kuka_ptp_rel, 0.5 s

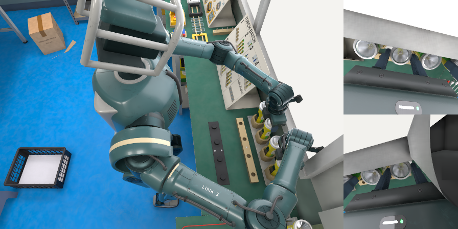R joints 90 36 -105 89 -98 70 -124, 537 -178 171, 17 0 -99, -1 -100 0, 55. L joints 69 6 -72 72 57 -93 59, 536 -8 170, 17 0 -99, -2 -100 -1, 54. Torso joints 458. Base. Camera 147 -432 1007, -3 52 -86, 100 -5 -7

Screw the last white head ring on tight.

R: PTP_REL {A1 0.42, A2 -0.04, A3 -0.83, A4 0.25, A5 0.01, A6 -0.51, A7 1.72}
R: GRIP(59.7)
L: PTP_REL {A1 -0.52, A2 -0.03, A3 0.71, A4 -0.13, A5 -0.23, A6 0.11, A7 -1.79}
L: GRIP(69.3)
SET_torso({t1 1.0})
